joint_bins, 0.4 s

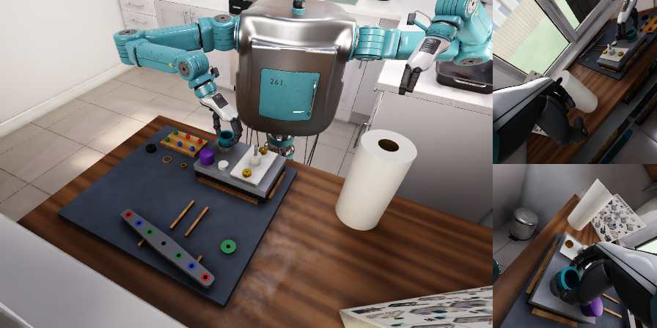R joints 89 68 -79 134 86 -58 8, 384 -172 117, -1 0 -100, 51 86 -1, 44, tips 14 16 124, 24 74 125, 6 75 125. L joints 125 89 -75 135 109 -85 22, 330 298 280, 0 0 -100, -87 50 0, 12, tips 17 -27 106, 18 -66 108, 7 -43 74. Torso joints 307. Base. Camera 1066 -28 650, -72 -9 -68, -14 99 2

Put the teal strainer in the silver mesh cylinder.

124 128 126 128 122 131 128 79 128 128 128 128 128 128 128 128 128 128 128 128 128 128 128 128 34 128 128 128 128 128 128 128 128 128 128 128 128 128
